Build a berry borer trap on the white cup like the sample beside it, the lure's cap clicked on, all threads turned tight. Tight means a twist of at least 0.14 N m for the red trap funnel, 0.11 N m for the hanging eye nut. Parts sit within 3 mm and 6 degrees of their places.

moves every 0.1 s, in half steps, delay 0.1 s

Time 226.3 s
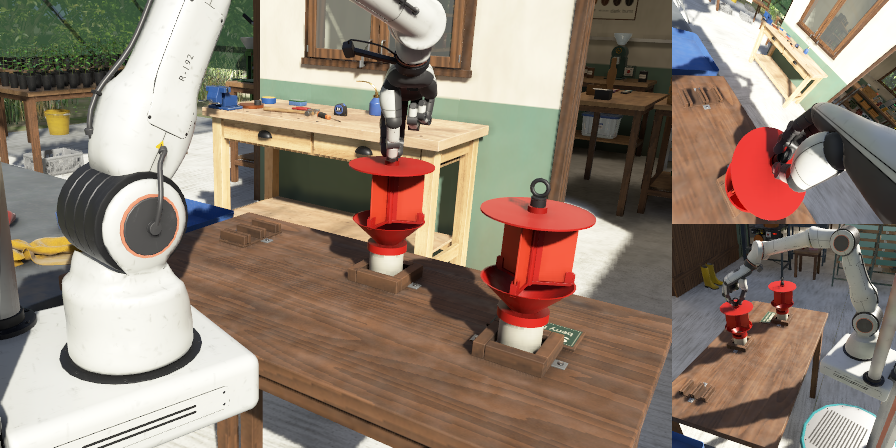C518 R531563567499600505514495599013t521549676i534583677m508585678r486560579l469560572e466477456

R497496499501546497500
R497496499500542496500
R499496498498540496500
R497496499499538498500
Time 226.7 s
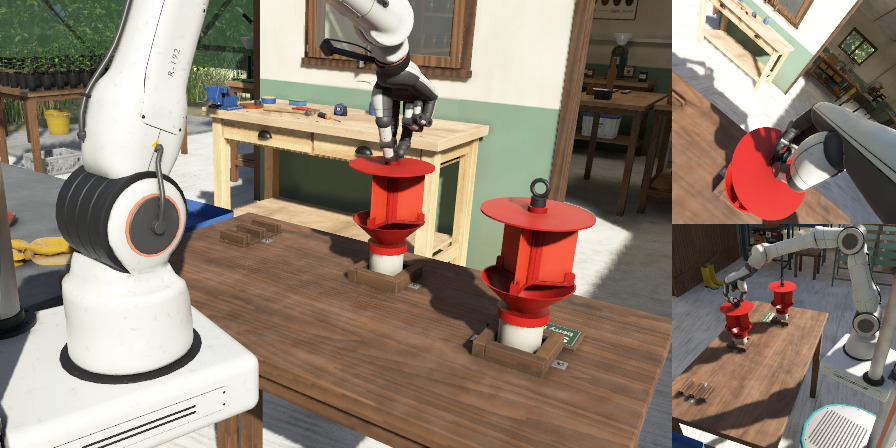C518 R531563567502600505550495587013t521549676i534583677m508585678r486560579l469560572e458474452

R497496499499536498500
R497496499499536498500
R499496498499540498500
R500496500499546498500
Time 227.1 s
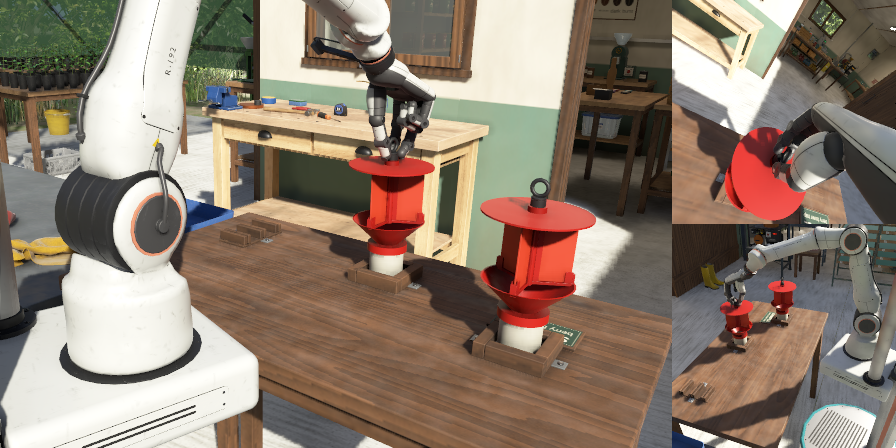C518 R531563567502600504570495572013t521549676i534583677m508585678r486560579l469560572e456473452

R498496501499552498500
R498496501499560498500
R500494500499572498500
R501494502499582498500
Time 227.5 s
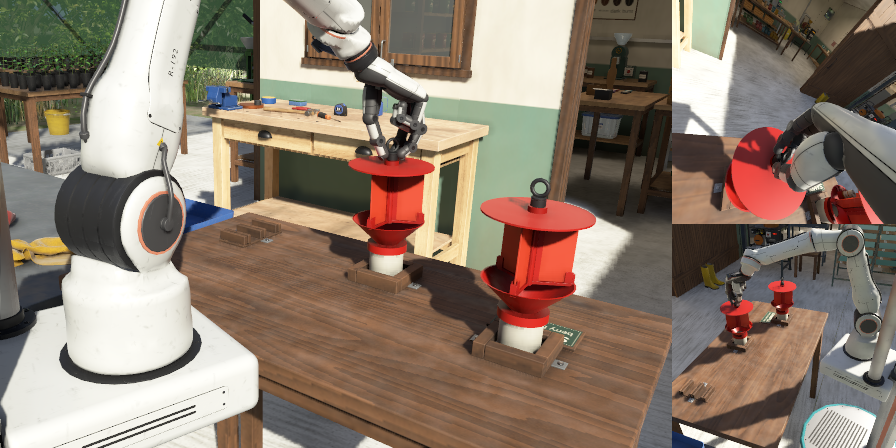C518 R530563567503600503593496536013t521549676i534583677m508585678r486560579l469560572e455474457

R501496502499582498500
R501496502497582499500
R500496500497580499500
R500496500498576501500
